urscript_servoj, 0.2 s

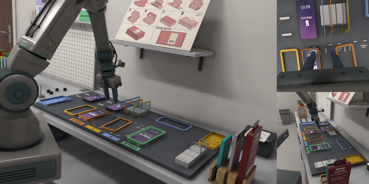R joints -6 27 32 119 -40 26 44, 477 254 866, 26 11 -96, 40 -91 0, 41. Torso joints 454. Base. Camera 16 -801 1223, 48 84 -26, 88 -47 9
servoj([-0.0966, 0.4713, 0.5645, 2.0852, -0.7017, 0.4588, 0.7659])
rq_move(160)
set_torso([0.454])
set_base([0.000, 0.000, 0.0000])

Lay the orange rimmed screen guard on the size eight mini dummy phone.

servoj([-0.0393, 0.5585, 0.5831, 1.9301, -0.7421, 0.4838, 0.6962])
rq_move(193)
set_base([0.000, 0.000, -0.0002])
